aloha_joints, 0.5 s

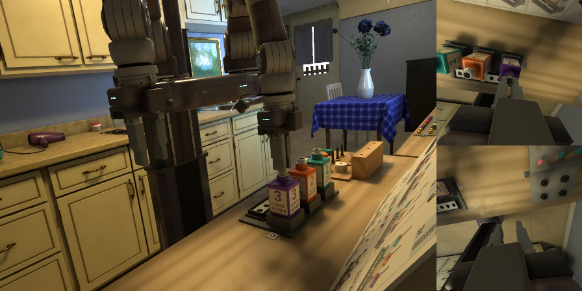R joints 39 21 19 124 0 15 -40, 285 -374 228, -1 1 -100, 1 -100 -1, 30. L joints -43 45 28 74 0 32 43, 391 -119 149, 0 -1 -100, 1 -100 1, 11. Torso joints 877. Base. Camera 715 -634 347, -69 69 -23, 72 68 -11
[-0.748, 0.791, 0.489, 1.299, 0.004, 0.555, 0.756, 0.12, 0.688, 0.375, 0.335, 2.171, 0.002, 0.268, -0.704, 0.32, 0.877, 0.000, 0.000, 0.000]

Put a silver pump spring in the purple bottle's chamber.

[-0.750, 0.786, 0.493, 1.304, -0.005, 0.545, 0.766, 0.22, 0.688, 0.375, 0.335, 2.172, 0.002, 0.268, -0.704, 0.32, 0.877, 0.000, 0.000, 0.000]
